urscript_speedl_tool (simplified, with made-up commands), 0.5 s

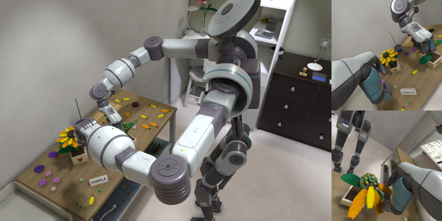R -291 1079 1095, -5 99 -9, 70 -3 -72, 13, tips 24 34 133, 26 80 135, 9 54 88. L -378 968 867, 0 100 0, 68 0 -74, 14, tips 24 -34 133, 26 -82 135, 9 -54 93. Base. Camera 1271, 0 64 77, 100 0 0

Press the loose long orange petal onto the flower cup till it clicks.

right: speedl(in_tool([0.000, 0.000, -0.006, 0.00, 0.00, 0.00]), a=5)
right: rq_move(218)
right: set_thumb([-0.001, -0.003, 0.000])
right: set_index([-0.002, 0.010, 0.000])
right: set_middle([0.000, 0.000, 0.010])
left: speedl(in_tool([0.000, 0.000, 0.000, 0.00, 0.00, 0.00]), a=5)
left: rq_move(225)
left: set_thumb([0.000, 0.000, 0.000])
left: set_index([0.000, 0.000, 0.000])
left: set_middle([0.000, 0.000, 0.000])
set_base([0.000, 0.000, 0.000])
